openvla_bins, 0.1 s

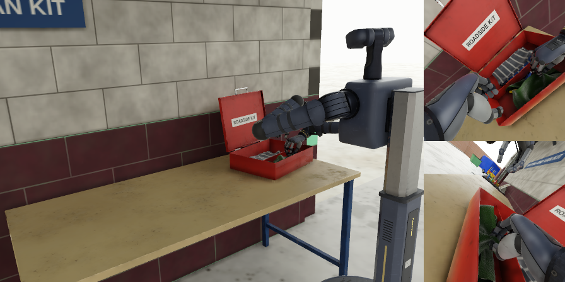R 482 84 2067, -29 95 5, -81 -22 -54, 2, tips 16 42 122, 21 58 124, 4 58 124, -12 56 122, -28 57 109. L 387 -30 1873, 4 97 25, 61 17 -78, 30, tips 15 -25 124, 21 -69 125, 4 -69 125, -12 -70 122, -28 -72 109. Base. Camera 697, -4 -97 -25

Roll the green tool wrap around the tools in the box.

129 125 126 128 128 128 0 128 129 128 128 128 128 128 128 128 128 128 128 128 128 128 128 128 128 128 128 128 79 128 128 128 128 128 128 128 128 128 128 128 128 128 128 128 128 128 128
